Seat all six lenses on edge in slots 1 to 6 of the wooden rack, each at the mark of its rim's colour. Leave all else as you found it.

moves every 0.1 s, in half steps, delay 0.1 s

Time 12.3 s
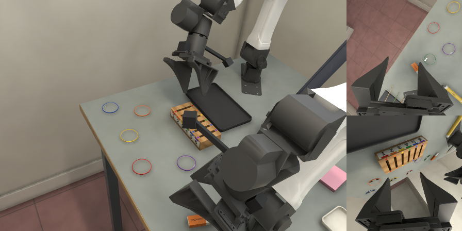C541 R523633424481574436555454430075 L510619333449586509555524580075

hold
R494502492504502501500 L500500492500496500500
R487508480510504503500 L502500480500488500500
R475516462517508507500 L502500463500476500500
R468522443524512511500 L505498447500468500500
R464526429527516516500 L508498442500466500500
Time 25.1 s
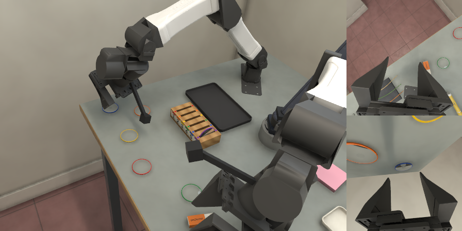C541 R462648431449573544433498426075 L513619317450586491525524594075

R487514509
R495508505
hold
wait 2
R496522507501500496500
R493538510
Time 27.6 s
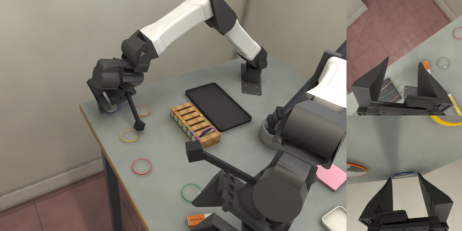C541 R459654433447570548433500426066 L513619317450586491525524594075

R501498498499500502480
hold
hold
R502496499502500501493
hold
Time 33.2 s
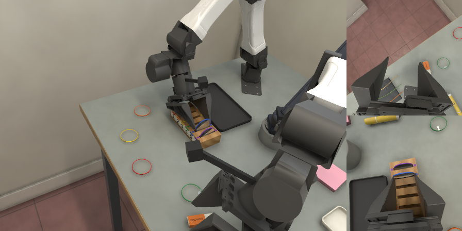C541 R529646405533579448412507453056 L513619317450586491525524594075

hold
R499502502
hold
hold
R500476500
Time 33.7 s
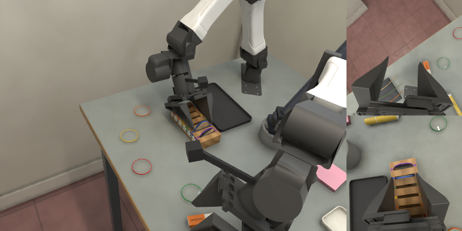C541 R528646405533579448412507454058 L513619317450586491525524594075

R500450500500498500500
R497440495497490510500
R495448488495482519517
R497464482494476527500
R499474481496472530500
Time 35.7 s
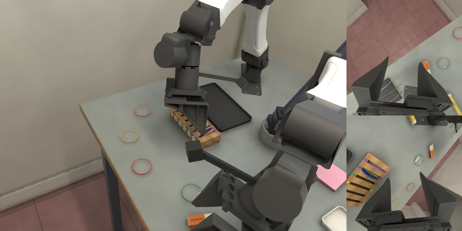C541 R525632387502589455494455411075 L513619317449586491525524594075

R488516468498472530500
R488514468499472531500
R488514468499470531500
R489516466499470531500
R489518466499472531500
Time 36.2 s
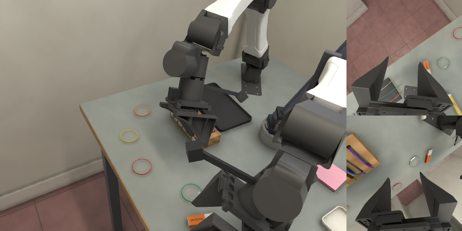C541 R523635380491587452527456414075 L513619317449586491525524594075

R488518463499472531500
R486516461499472533500
R489516459499474533500
R491514458501474534500
R493518460501474532500
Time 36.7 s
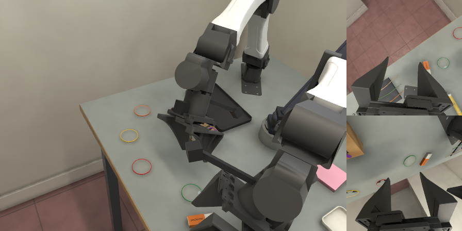C541 R520639371479583448556467424075 L513619317449586491525524594075

R492522462501474532500
R494530461501474534500
R499538460501474534500
R502542465502478530500
R502540471504482524500
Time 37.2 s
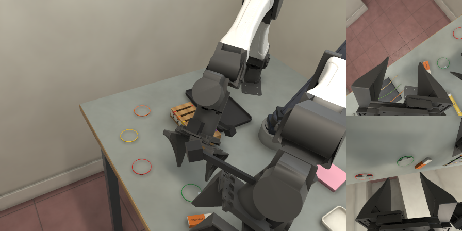C541 R519645361469575442578486439075 L513619317449586491525524594075

R500536479503486518500
R498532485502492513500
R498524493502496507500
R501514498
hold
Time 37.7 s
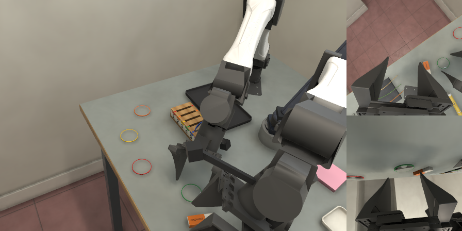C541 R519651357465572440584496445075 L513619317449586491525524594075

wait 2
R502516494
R503526490
R504530493
R504522499501500498500
R502512501
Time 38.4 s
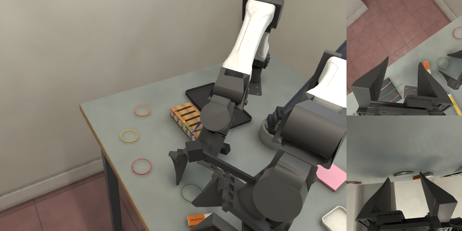C541 R520655356465573441584496446075 L513619317449586491525524594075

R502508499500500500500
hold
R501508502502500499491
R502510501
R504512499
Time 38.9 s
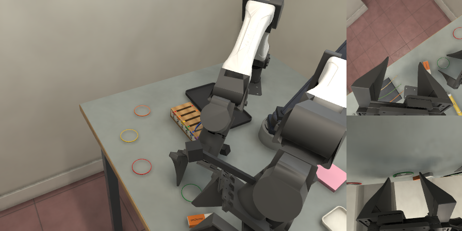C541 R520655356465573441584496446066 L513619317449586491525524594075

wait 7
R502510501500500500480
hold
hold
R501512502504500499494
hold
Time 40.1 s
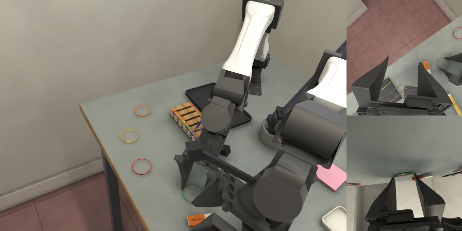C541 R520655356465572440584495446049 L513619317449586491525524594075

R499510504
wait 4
R501484504
R500458506502502499500
R496442520501510490500
R498436530499516481500
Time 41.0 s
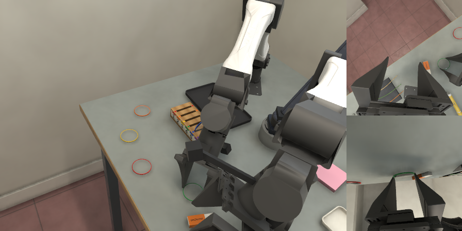C541 R520652357466574442584495445049 L513619317449586491525524594075

R495444538497522474500
R495454540496524470500
R497464541497526468500
R498470543497526468500
R500472544498528470500
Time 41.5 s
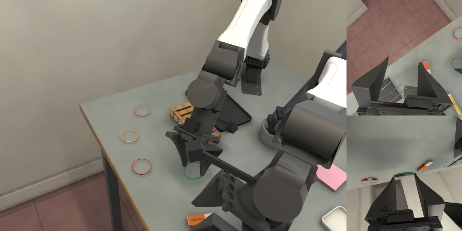C541 R519643366474581448570478432049 L513619317449586491525524594075

R500472544498528470500
R503476542499528468500
R503480540499528468500
R506480539499528468500
R508478538498528470500
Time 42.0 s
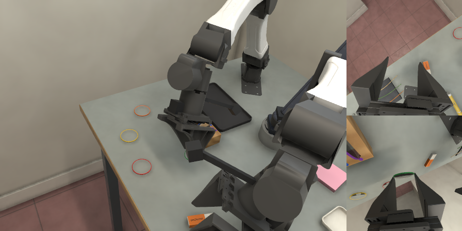C541 R520639377485587453544463418049 L513619317449586491525524594075

R510480536498528470500
R511482534501530469500
R509482534501530469500
R509482534501530469500
R509482534500530471500
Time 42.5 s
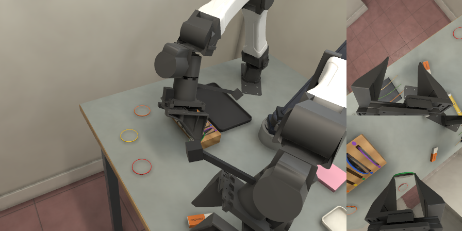C541 R521636385496590456513457411049 L513619317449586491525524594075

R507484533500530471500
R508484531500530471500
R508484531500530471500
R510484530500528471500
R511484528501528469500
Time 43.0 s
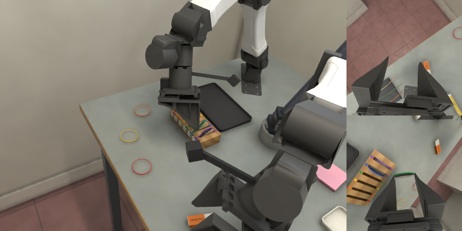C541 R523633393508590457479459411049 L513619317449586491525524594075

R509484526502530470500
R509486526502532471500
R509486526502532471500
R507488525500530471500
R506490524501530469500
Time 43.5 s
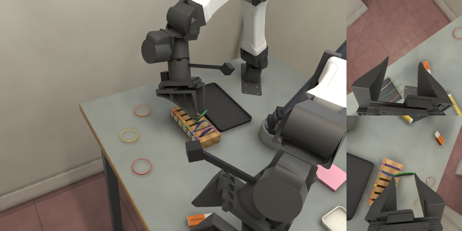C541 R524631400519588456449470420049 L513619317449586491525524594075

R506492524502530470500
R506494523502530470500
R504498522502530471500
R504508522502530471500
R502516521502530471500
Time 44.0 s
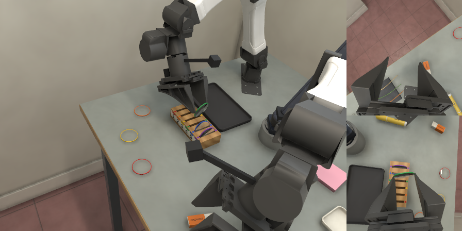C541 R525631406529583452425488435049 L513619317449586491525524594075

R501524519501526473500
R498528514500522479500
R498530508498516485500
R501532504499510489500
R501524502
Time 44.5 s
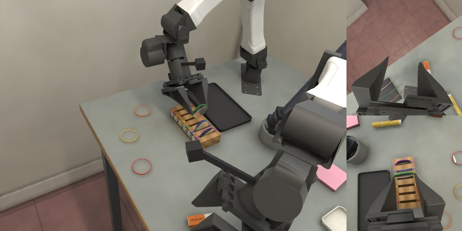C541 R525637410534578447413505452049 L513619317449586491525524594075

hold
R498502499
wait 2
R496510499499504498500
R496518499
R499522502
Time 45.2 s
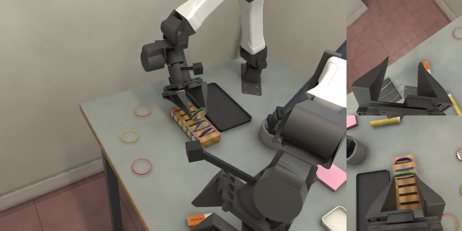C541 R525640410535577446412507453049 L513619317449586491525524594075

R501520504499500498500
R499520504
R499522502
R500520500
R500514500
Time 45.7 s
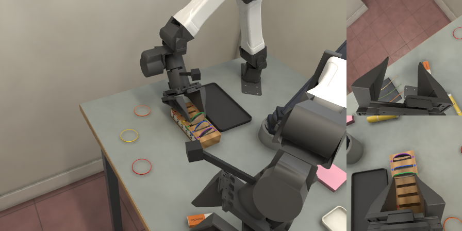C541 R525645411535577446412508454049 L513619317449586491525524594075

hold
R499506502
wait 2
R501506502498500499510
R501506502498500499509
hold
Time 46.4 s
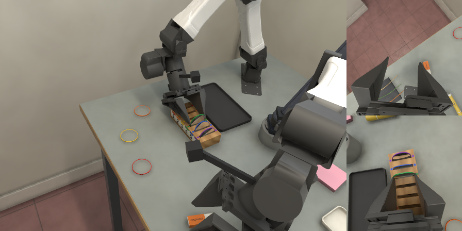C541 R525646411535576445412507454053 L513619317449586491525524594075

R501506502502500499500
R501506502
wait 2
R501480502
R499456502504500501500
R485442502509494511500
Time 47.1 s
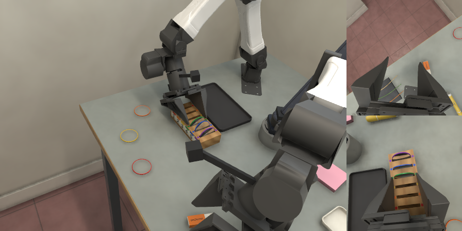C541 R526645410536576445412508454058 L513619317449586491525524594075

R473444501515488521517
R468458497520484526500
R470476496523482527500
R468492497525480528500
R463504498525480528500
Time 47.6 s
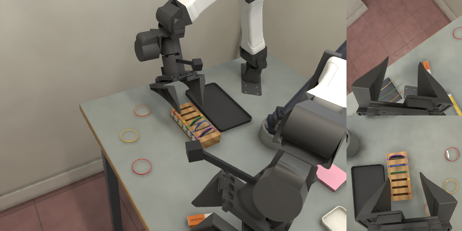C541 R520634410527587458416500446075 L513619317449586491525524594075

R459514499527482529500
R459516499527482529500
R457516498525482528500
R453514497525482528500
R453514497527482529500
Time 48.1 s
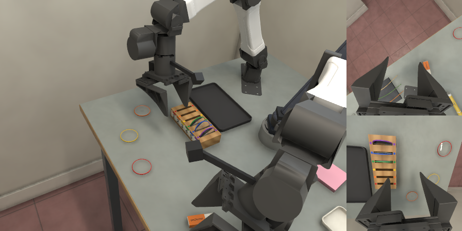C541 R509636409508598481426493433075 L513619317449586491525524594075

R451514496527482529500
R451514496527484529500
R449512496527486529500
R450512494527486529500
R448514492527484529500
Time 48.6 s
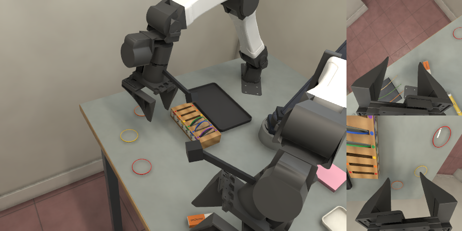C541 R497639408483599502437491423075 L513619317449586491525524594075

R449518490527486529500
R449522488527488530500
R452528486527488530500
R454534485527488530500
R461532485525490528500
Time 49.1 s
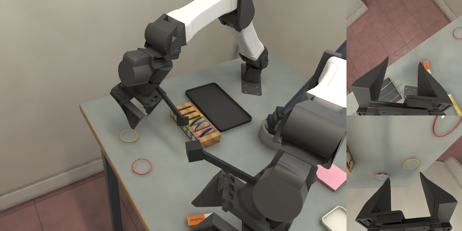C541 R484644406458588520448495415075 L513619317449586491525524594075

R468528487520492524500
R478522490513496518500
R485522494511498513500
R492518498
hold
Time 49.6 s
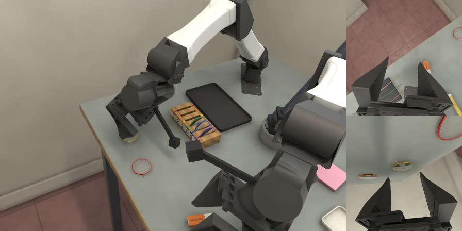C541 R477649403441575530453498412075 L513619317449586491525524594075

R502510501502498499500
R502508499
hold
hold
R501520502504498499500
R501532504
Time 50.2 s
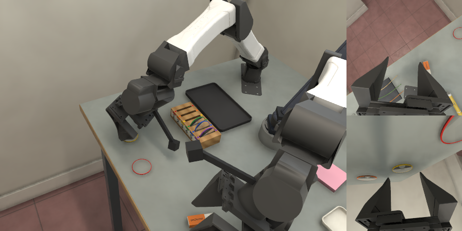C541 R477650403440574530454499411075 L513619317449586491525524594075

R502534507504500499500
R503526503502500499500
hold
hold
R502510501502500501491
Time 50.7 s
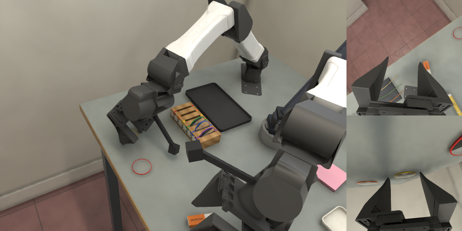C541 R477655404440574532454501411075 L513619317449586491525524594075

R499512502
R499514504501500498500
hold
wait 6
R502512501501500498480
hold
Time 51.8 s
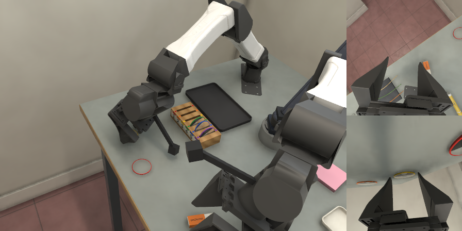C541 R477655404440573531454501411066 L513619317449586491525524594075

hold
R501512502501500498493
hold
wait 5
R502486501501500498504
R502460501499500496500
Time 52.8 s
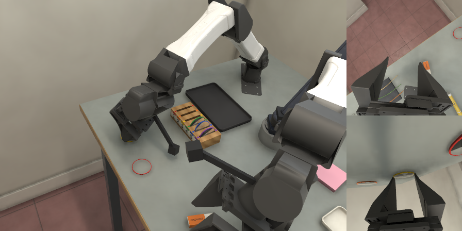C541 R477654404440573531454500411049 L513619317449586491525524594075

R503452503491504489500
R509460498482510482500
R516468502476514474500
R521472506472516473500
R531478509470516473500
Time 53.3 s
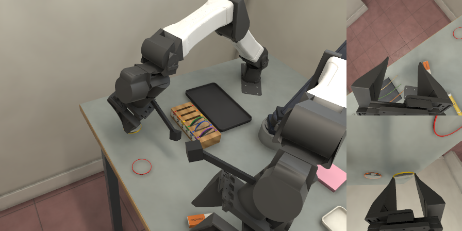C541 R480646404454585526448498414049 L513619317449586491525524594075

R539482509473516471500
R547480509473516471500
R554476509470516473500
R557474512470516473500
R559474513470516473500
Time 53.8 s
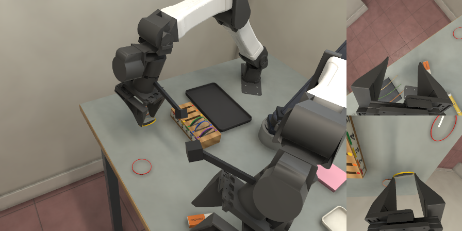C541 R491643407479597509436494423049 L513619317449586491525524594075

R561478513470516473500
R562480516472516473500
R560480515472516473500
R558478514470516473500
R555482511470516473500
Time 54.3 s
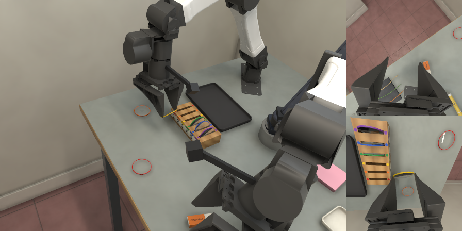C541 R506638411504599488425495434049 L513619317449586491525524594075

R553486511470516473500
R547494509470516473500
R545500509470516473500
R539508509470516473500
R533512507472516473500
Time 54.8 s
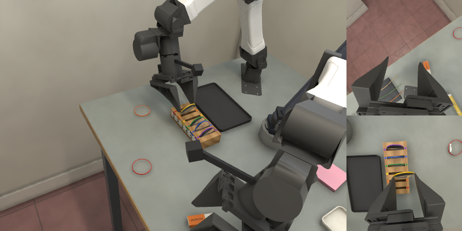C541 R518638414524590463416500445049 L513619317449586491525524594075

R522510504474514476500
R512504501477512479500
R504500501482510484500
R502504501489508488500
hold
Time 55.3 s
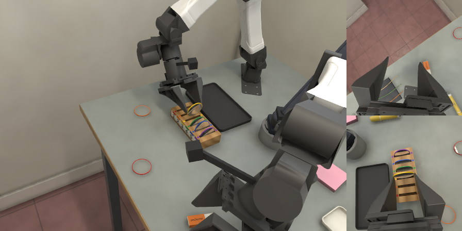C541 R523639415535576445412507453049 L513619317449586491525524594075

hold
hold
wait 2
R496508499497500497500
R496514499495500496500
R494520498
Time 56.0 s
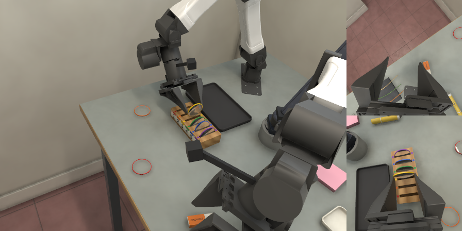C541 R523641415537574444412508454049 L513619317449586491525524594075

R496518499
R498520501
R499522502
R499518502
R500510500
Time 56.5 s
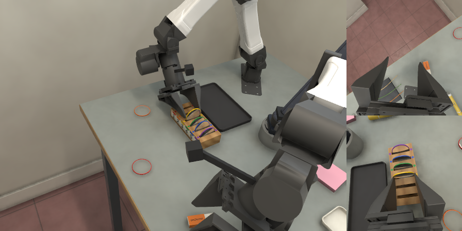C541 R522645416536574443412508454049 L513619317449586491525524594075

R498506499
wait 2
R500504500500500500510
R500504500500500500509
R498506501498502499500
hold
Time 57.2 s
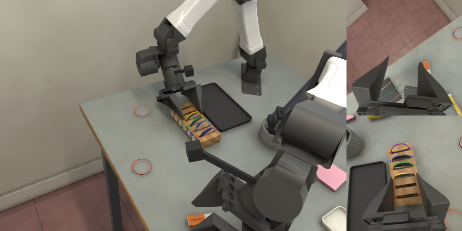C541 R523646415537573443412508453058 L513619317449586491525524594075

hold
hold
R498482501
R498460501504500501500
R493452504510496507500
R485460510520492516517
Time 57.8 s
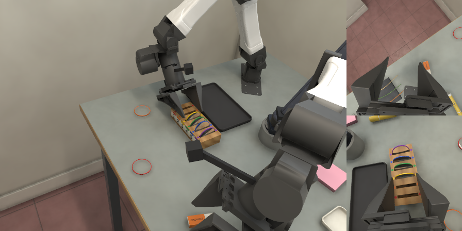C541 R523643415537573443412509454058 L513619317449586491525524594075

R482474512528488520500
R484484514531486521500
R482494518531486521500
R480500519533486522500
R476502520533486524500
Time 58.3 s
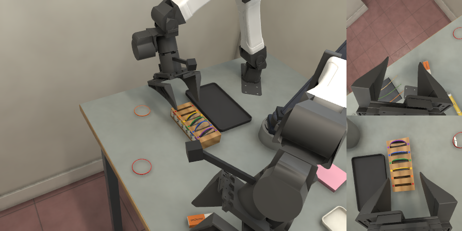C541 R518638419529589464415506448075 L513619317449586491525524594075

R474504520533486524500
R471510521531488521500
R469512520531488521500
R465512519533488524500
R463508519533490524500
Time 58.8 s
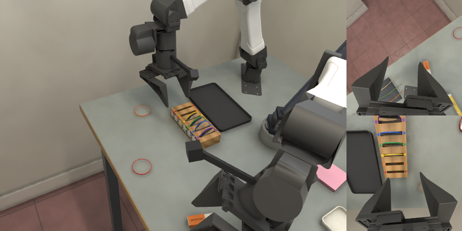C541 R511639423511599492420504441075 L513619317449586491525524594075

R463508519533490524500
R459510520530490525500
R460512518530492525500
R456514515530492525500
R454516510530492527500
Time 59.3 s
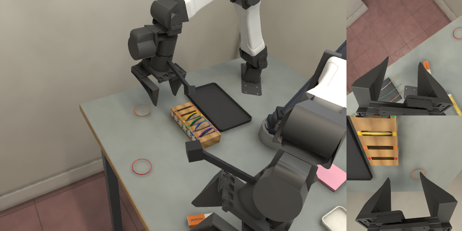C541 R501642428489598518424503435075 L513619317449586491525524594075

R452518509529492529500
R452522507529494529500
R455528506529494529500
R463530504526494526500
R472528503521496522500
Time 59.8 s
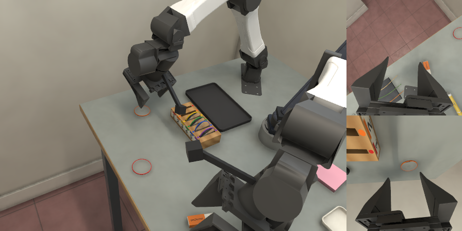C541 R490646430464585539427501431075 L513619317449586491525524594075

R480524503517498515500
R486522504512498510500
R493516504
R498510501
hold
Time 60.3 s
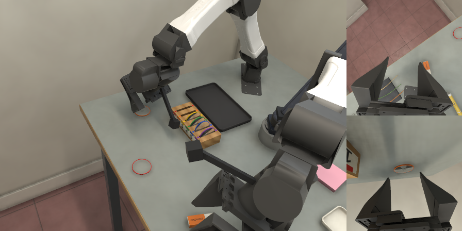C541 R485651431453575548429500430075 L513619317449586491525524594075

R500506500502500501500
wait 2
R498518499502500501500
R496528499
R498528499
R500518500
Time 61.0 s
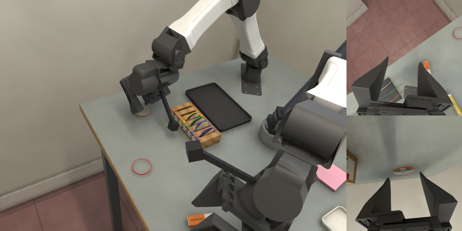C541 R484653431453574548429500430075 L513619317449586491525524594075

R500508500502500501500
R501506498
hold
R500504500502500501491
hold
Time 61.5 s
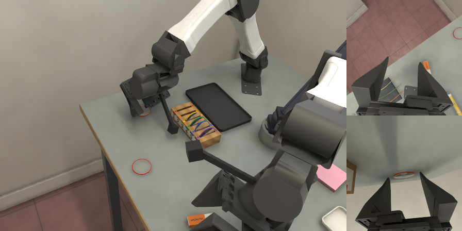C541 R484655431453574549429501430075 L513619317449586491525524594075

R499506502
hold
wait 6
R500506500500500500480
hold
hold
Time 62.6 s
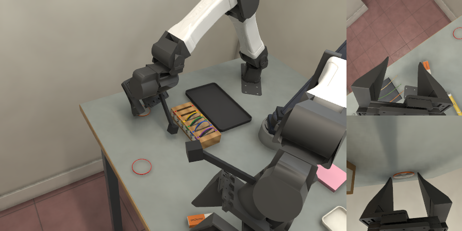C541 R484655431452573549429500430052 L513619317449586491525524594075

R502506499502498499493
R502506501
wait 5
R502480501501500498504
R504456501499500498500
R505448495490502493500
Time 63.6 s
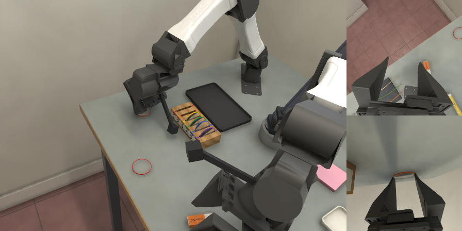C541 R484654431453573549429501430049 L513619317449586491525524594075

R506456493477506485500
R508464494470508481500
R514470494469508479500
R521472491467508478500
R529472487467508478500
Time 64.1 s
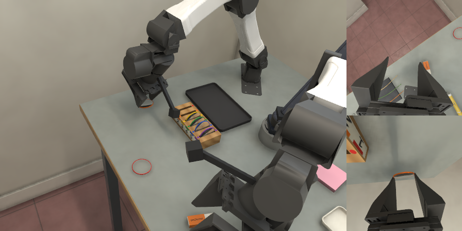C541 R487646431466586538426500433049 L513619317449586491525524594075

R535472487467508478500
R537474486467506478500
R542474485467508478500
R546474486469508477500
R550476485469508477500
